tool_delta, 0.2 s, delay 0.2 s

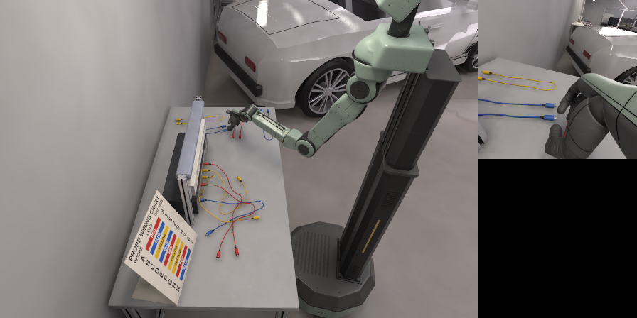R -70 1085 1441, -46 89 6, 5 -4 100, 12, tips 22 34 129, 23 79 131, 8 53 89, -13 49 80. Base. Camera 1977, -1 68 73, 100 1 0

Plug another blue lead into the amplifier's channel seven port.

R488541521493501498500t500499500i500500500m500500500r500500499 B500500500
